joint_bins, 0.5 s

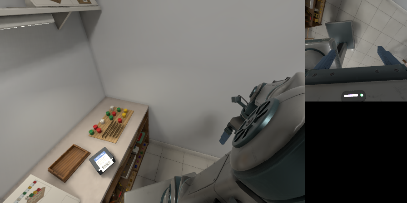R joints 22 -11 -37 126 -7 63 -55, 195 -278 416, 0 0 -100, 0 -100 0, 110. Torso joints 594. Base. Head -14 40. Camera 6 129 855, 74 -19 -64, -24 -97 0

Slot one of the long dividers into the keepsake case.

128 128 129 128 128 128 129 255 128 149 129 155 128 128
